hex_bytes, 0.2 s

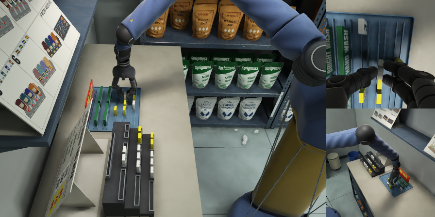R -153 956 1088, -1 100 0, 100 1 2, 8, tips 0 -16 177, 15 14 178, -15 13 179. Base. Camera 1037, 3 70 71, 100 -5 0

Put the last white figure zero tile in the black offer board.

6F782461983E7DD807FFF800800800800800800800800800800800800
